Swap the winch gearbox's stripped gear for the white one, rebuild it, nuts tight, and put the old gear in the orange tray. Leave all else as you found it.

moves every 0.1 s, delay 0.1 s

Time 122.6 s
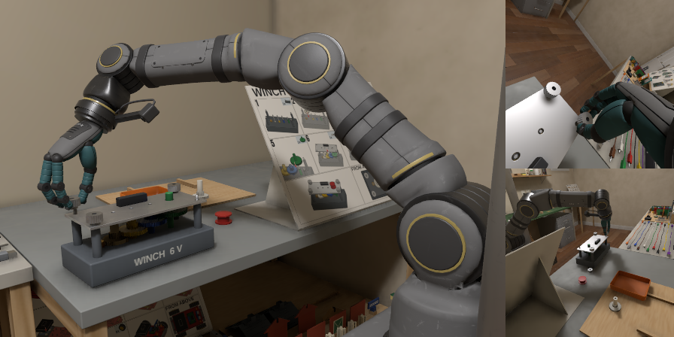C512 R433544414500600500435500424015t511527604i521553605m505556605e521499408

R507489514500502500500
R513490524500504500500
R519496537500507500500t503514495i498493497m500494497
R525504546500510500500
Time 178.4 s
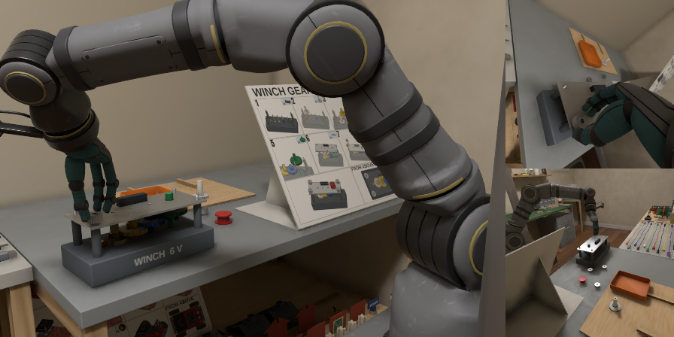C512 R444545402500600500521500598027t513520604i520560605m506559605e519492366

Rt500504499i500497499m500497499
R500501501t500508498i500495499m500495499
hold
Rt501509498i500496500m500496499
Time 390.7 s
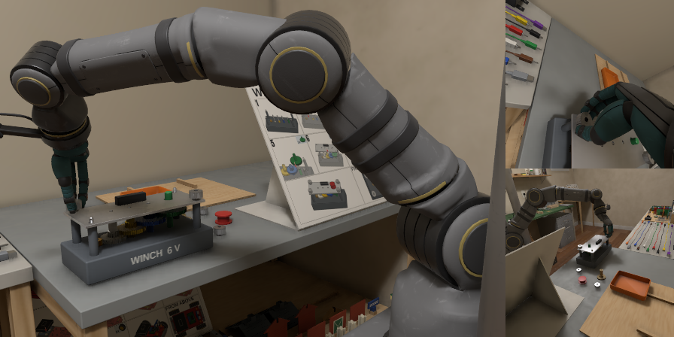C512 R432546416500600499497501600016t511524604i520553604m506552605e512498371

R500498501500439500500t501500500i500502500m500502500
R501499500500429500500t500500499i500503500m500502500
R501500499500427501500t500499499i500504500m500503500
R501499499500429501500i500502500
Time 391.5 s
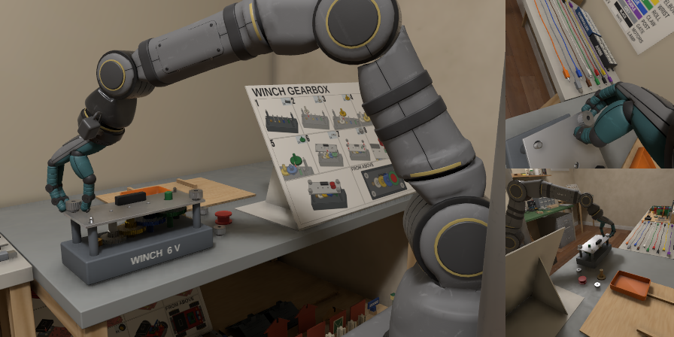C512 R432547416503600500401503517023t512521604i520557605m505556605e529486389

R499497501498424502500t500503501
R499498501498424502500
R500498502497442502500t500505500
R501499502498465502500t500503500
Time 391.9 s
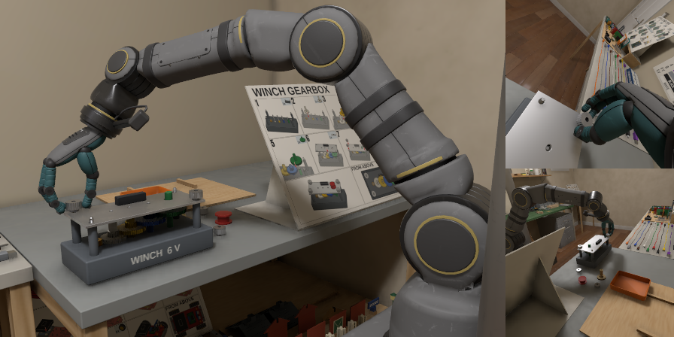C512 R431546416502600502415503448022t512522605i520559606m505556605e522493399

R502499502498485501500t501505499i500497500m500498500
Rt501509498i499494499m500496499
Rt501514495i499492498m500494498
Rt501512496
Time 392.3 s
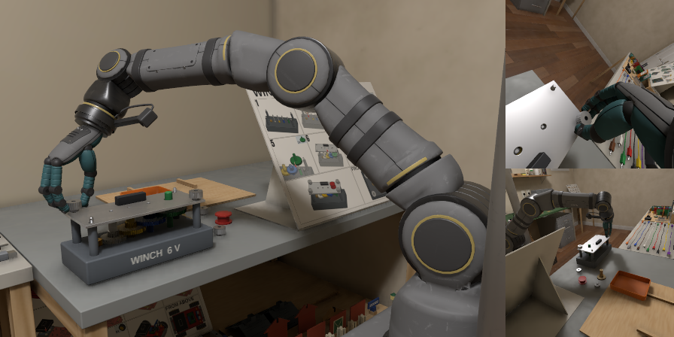C512 R431546417500600500434500425018t513525604i520556605m505555605e517500405

R500500500500504500500t501513496i499494498m499493498
R500499499500515500500
R500499498500530500500
R500499499500548500500m500495498
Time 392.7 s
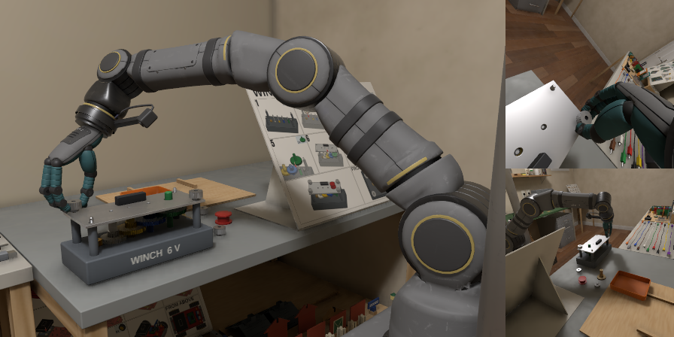C512 R431546417500600500428500430015t512526604i520555605m505553605e520497403

R500499499500562500500t502515495i500494499m500495498
R500499499500570500500t502516495
R500499500500572501500
R500500499501572501500t503516495
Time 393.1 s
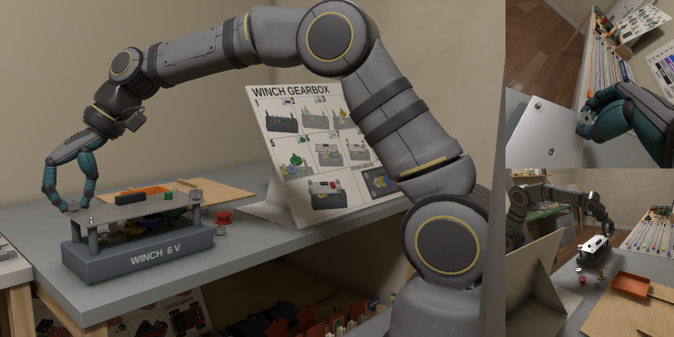C512 R432546416502600500401502488015t511526604i520554605m505553605e528487391

R500500500501571501500e497495456
R499499500501572501500
R499499500502574501500
R499499501502576501500
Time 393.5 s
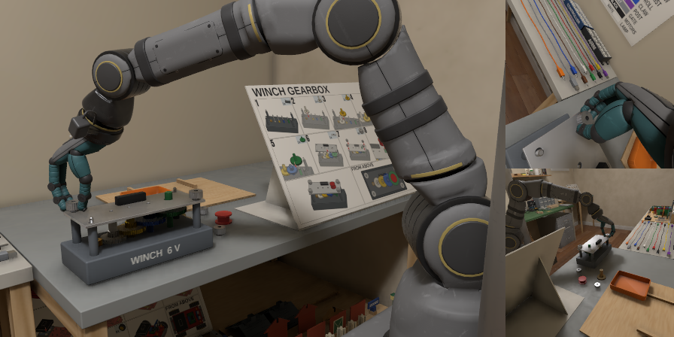C512 R432546416502600498416503554015t511527604i521554605m505553605e528486381

R499498501503575501500
R499499501503565501500
R499499501503548500500t504512496i499495498m500495498
R499499501502510500500t501504499i500499500m500498500
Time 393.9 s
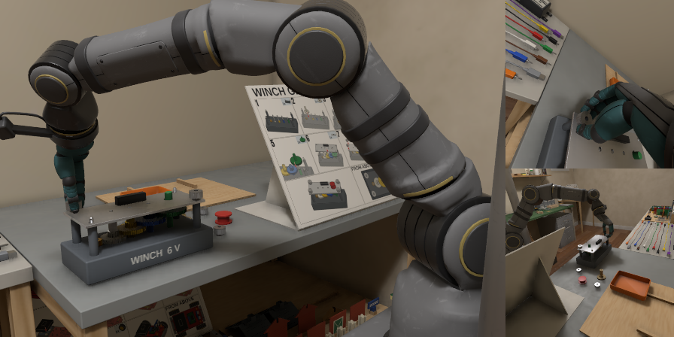C512 R432546416500600499487501599015t511526604i520554605m505553605e512497371

R500499502501472500500t500499500i500501500m500501500
R500499501500443500500i500502500
R501500501500430500500t501499500i500503500m500502500
R501500500500427500500t500499500i500503500m500503500
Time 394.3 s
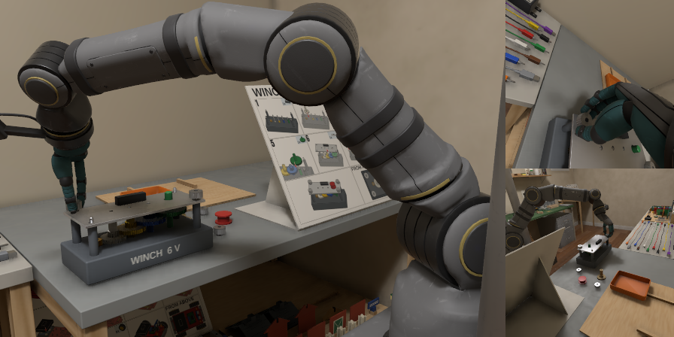C512 R431546416501600499462501593019t511523605i520555605m505554605e521490374

R501499500500428501500t500498500i500503500m500504500
R501498501500430501500m500502500
R501497502500430502500t500497500m500501500
R500497503500429502500t501498500m500501500
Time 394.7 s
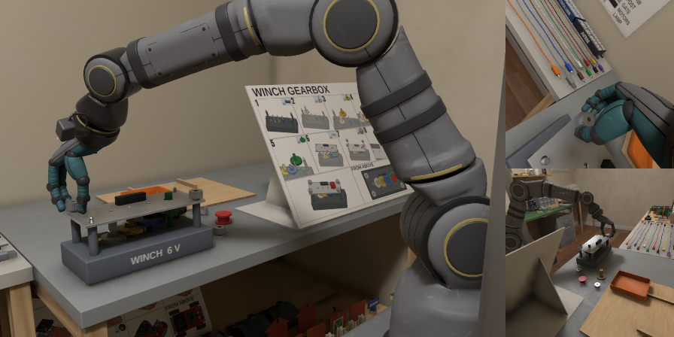C512 R432547416502600499412503547023t511522604i520558605m505558605e528485382

R499497502499427503500t501501500m501500500
R499497502499425503500t501506500i500496500m501496500
R499498501498424502500
R500498502498444502500t501505500i500496500m500495500
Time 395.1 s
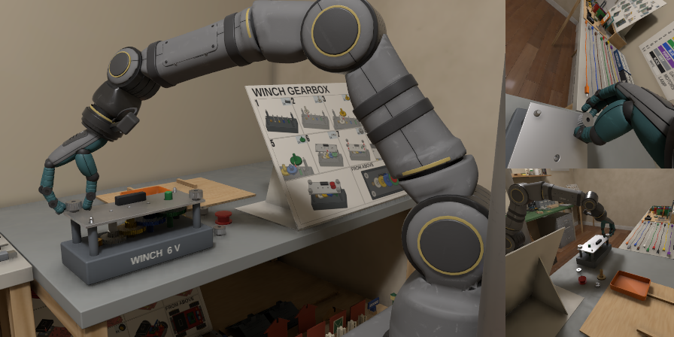C512 R431547416502600501404503471023t512522604i520558605m505557605e526489395

R501499502498478502500t500500499i500496500m500495500
R501499502499517501500t499500499i500496500m500495500
R501500501499547500500i499496500m500501500
R501500501500564500500t500502500i499500500m500499500
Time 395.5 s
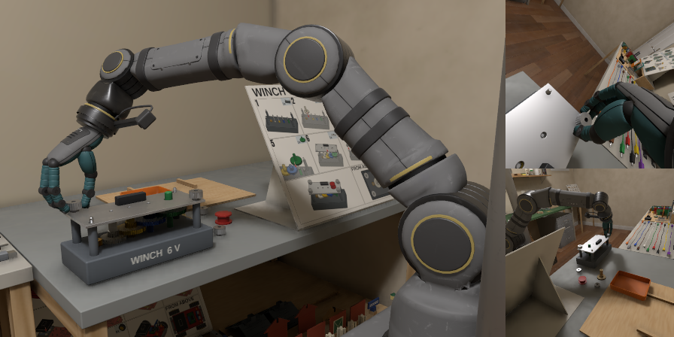C512 R431546416500600500422500437018t513522605i521553605m506552606e521496402

R502500501500571500500t501509498i499498499m500496498
R502499501500572501500t502515496i499495498m499492497
R501499501500571501500t502517495i499493498m499490496
R501498501501570501500e494498457
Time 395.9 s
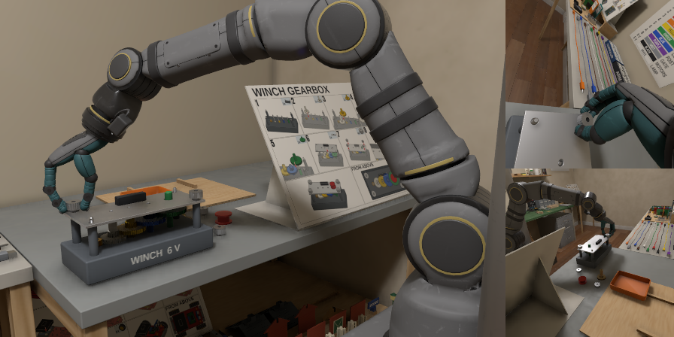C512 R431547416502600500400502505016t512524604i520552605m506553605e529486390

R500498501501572501500t502514496i499492498
R500498501502574501500
R500498501503576501500
R500498501503573500500
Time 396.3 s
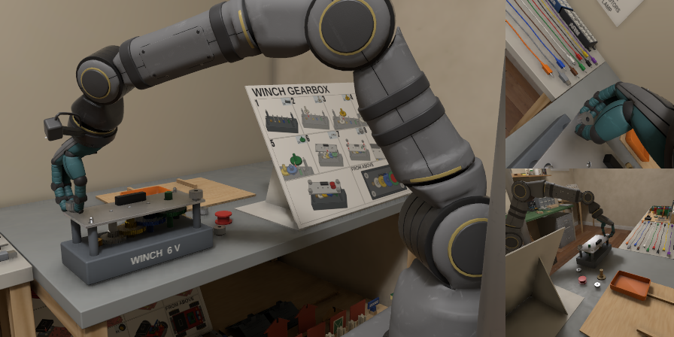C512 R431547416501600497440503580015t513525604i521552605m505552605e522489375

R500498500503562500500
Rt501509498i499496499m500495498
R501498500501498500500t500502500i500499500m500499500
R501498500500462500500t501500500i500501500m500501500
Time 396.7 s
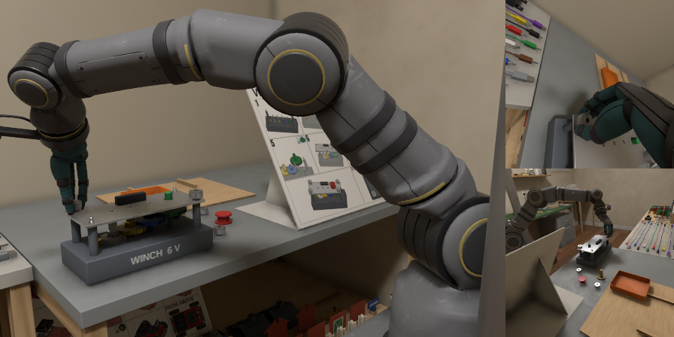C512 R431547416500600499495501600015t512524604i520551605m505552606e512498371

R501499500500438500500t501499500i500502500m500501500
R501499500500429500500t500499500i500503500m500502500
R501500499500427500500t499498500i500503500m500503500
R501499500500428501500t500496500i500506500m500506500
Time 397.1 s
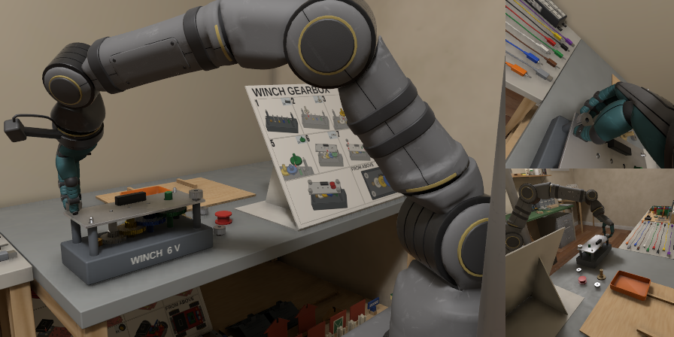C512 R431547416501600499439502580020t513522605i521554605m505554606e525487377

R501498501501430501500t500498500m500506499
R501498502501431502500t500498500m500503499
R500498502500429502500
R499498502499426502500t499504500i499497500m500498500
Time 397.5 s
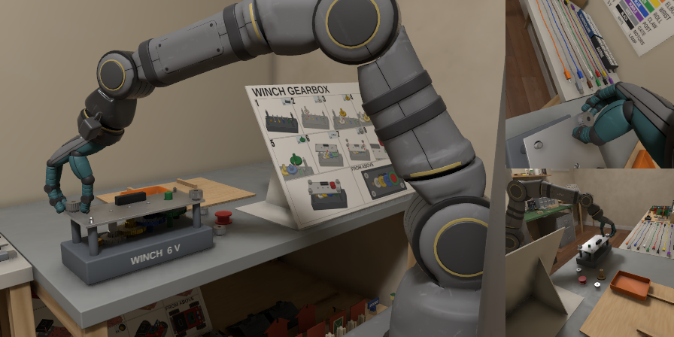C512 R432547416503600501401502515028t513519605i521559605m505560605e529486389

R499498502498424502500t499506500i499494500m500496500
R499498502497425502500t500506500m500496500
R501498502497444502500t500503500i500494500m500495500
R501499502498467501500t500501499i500494499m500496500
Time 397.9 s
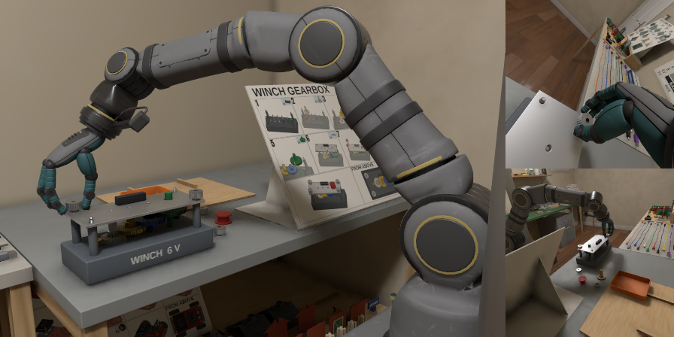C512 R431546416501600502421502439020t513522605i520554606m505556605e519497403

Ri500496500m500495500
R501500501499495500500i500499499m500495500
Rt500503499i500498499m500500499
Rt500510498i499495498m500498498
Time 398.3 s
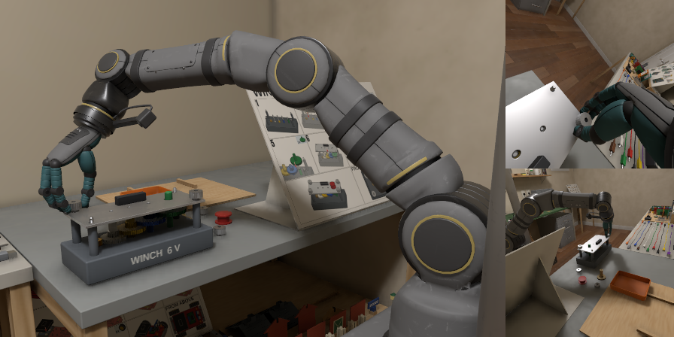C512 R431546416500600501434500425018t513522605i520552606m505552605e517500405

Rt501513497i499492498m500496498
R501499501500506500500
R501499501500516500500
R501499501500532500500
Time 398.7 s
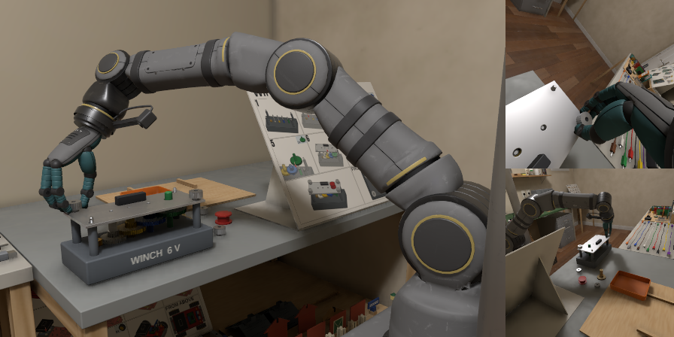C512 R431547416500600500434500425016t513524604i521552606m505552605e517500405

R501499501500550500500
R501499501500564500500
R501499501500571500500
R502500501500571501500t502514496i498492497m500494497
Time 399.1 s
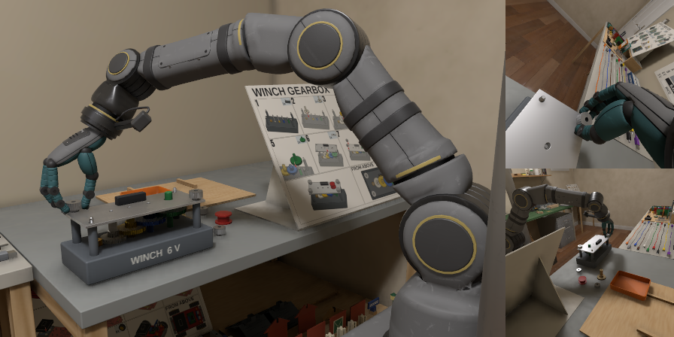C512 R431547416501600500404501471015t512524604i521551606m505552605e527488394

R501500501501569501500t503515495i498491497
R501500501501568501500t503516495m499493497
R500499501501570501500t503515496e484505459
R500499501501573501500i497490497
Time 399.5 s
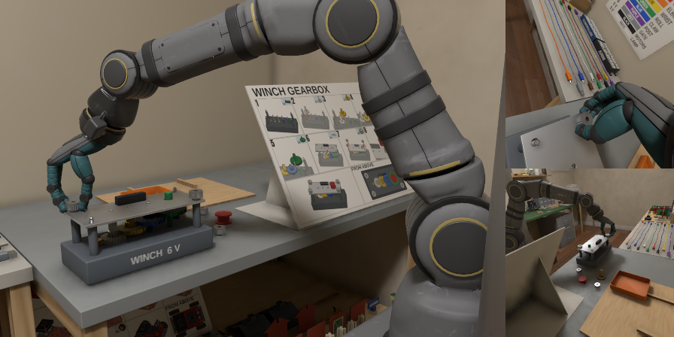C512 R432547416501600499411502546015t512525604i521552605m505553605e528486381

R500499501502575500500
R500498501503574500500
R501498501503565499500
R501499500503548499500t503512496i499493497m500496498
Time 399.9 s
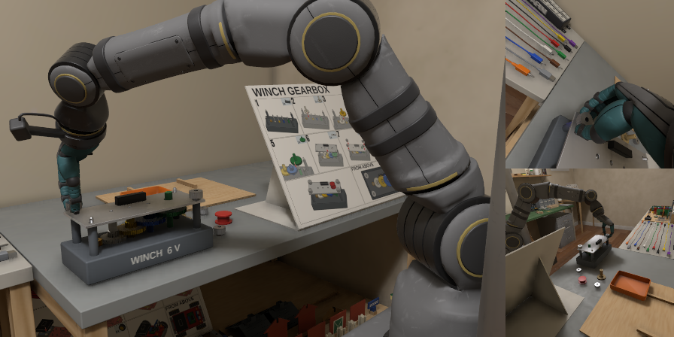C512 R431547417500600498471502596015t512524605i520551606m504551604e515494372

R501499500502510500500t501505499i500498499m500499499
R501499500501472500500t500500499i500501500m500501500
R501499500500443500500t500499500i500502500m500502500
R501499500500430499500t500499500i500502500m500502500
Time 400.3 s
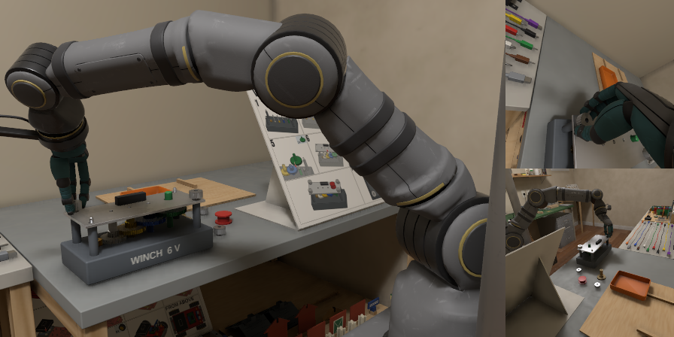C512 R431547417500600500480500598018t513522605i520552606m504552604e517493372

R501500499500427500500t500499500i500503500m500503500
R501499500500428500500t500496500i500507500m500505500
R501499501500429501500t500497500
R500498502501430501500i500504500m501503501
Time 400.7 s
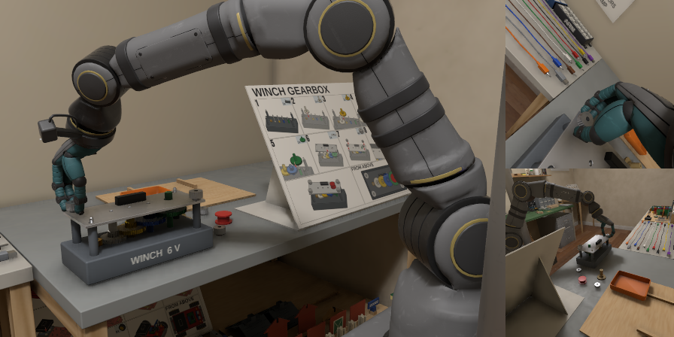C512 R432547416502600499417502555025t513520604i520558605m504557604e528485382

R500498502500429502500i500501500
R499498502499427502500t499501500i500499500
R499498501498424502500t500506500i500494500m500495500
R499497501498423502500
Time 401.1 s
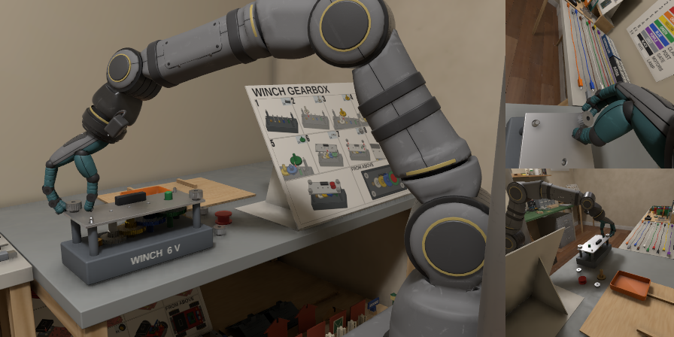C512 R432547416503600501400503492028t513519605i520560605m505559605e528487391

R500498501498444502500t500505500i500494500m500494500
R501498502498479502500t500499500i500494500m500501500
R501499501498517501500i500494500
R501500501499547500500t500506499i499497499m500497499
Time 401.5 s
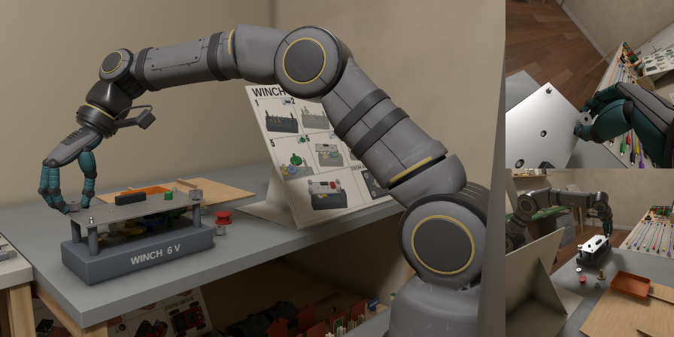C512 R431546416500600501425501434019t513522605i521553606m505555606e521496402

R502500501500564500500t501512497i499495498m500493498
R502500501500571500500t501515496i498495497m500492497
R502499501501571501500t501508498i499496498m500497499
R501499501500569501500t502509498i499495498m500496499
